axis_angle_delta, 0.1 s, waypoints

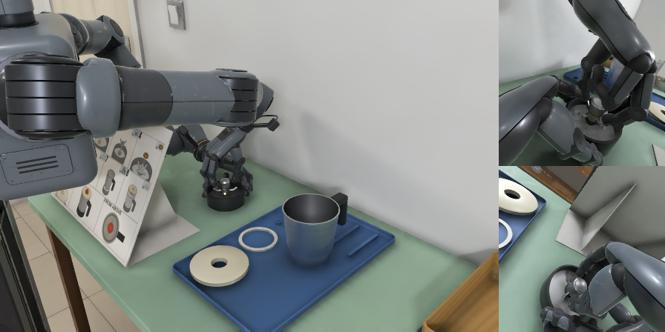R 416 134 63, 0 0 -100, -99 -13 0, 34, tips 17 22 123, 26 72 124, 6 72 125, -13 40 64. L 421 148 24, -27 -79 -55, -92 38 -10, 92, tips 16 8 123, 29 -104 124, 6 -98 126, -14 -43 56. Base. Camera 140 -845 618, 29 84 -45, 94 -35 -4

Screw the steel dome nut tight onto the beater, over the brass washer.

right position: 0.1 0.1 0.1; rotation: -0.01 -0.01 1.00 40.5; gripper: 2.7; thumb: 0.0 0.5 0.1; index: 0.0 -0.5 0.1; middle: 0.0 -0.6 0.0; ring: 0.0 -0.1 0.2
left position: 0.0 0.0 -0.4; rotation: -0.01 0.78 0.63 0.3; gripper: 7.8; thumb: 0.1 -2.4 0.2; index: -0.1 1.2 0.3; middle: 0.0 0.8 -0.1; ring: 0.0 0.1 0.0
base: 0.0 0.0 0.0
